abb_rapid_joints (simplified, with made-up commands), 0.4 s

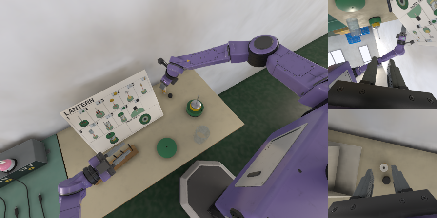R joints 86 22 69 65 67 60 22, 669 -119 99, 34 8 -94, 21 -98 -1, 44. L joints 78 75 74 87 152 86 13, 470 274 222, 3 -99 -16, 91 -4 42, 27. Torso joints 827. Base. Camera 249 238 814, 37 -30 -88, -67 -74 -3
T_ROB_R: MoveAbsJ [86.3,21.7,69.2,65.3,67.3,59.8,21.5], v10, fine, tool0;
T_ROB_R: g_MoveTo 43.5;
T_ROB_L: MoveAbsJ [78.1,74.9,73.7,87.4,152.0,86.0,13.0], v10, fine, tool0;
T_ROB_L: g_MoveTo 26.5;
Set_torso [827.3];
Set_base [0.0,0.0,0.0];

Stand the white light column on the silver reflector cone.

T_ROB_R: MoveAbsJ [84.3,20.5,69.2,62.7,66.9,57.8,21.6], v40, fine, tool0;
T_ROB_L: MoveAbsJ [78.0,74.8,73.7,87.2,152.0,86.1,12.9], v10, fine, tool0;
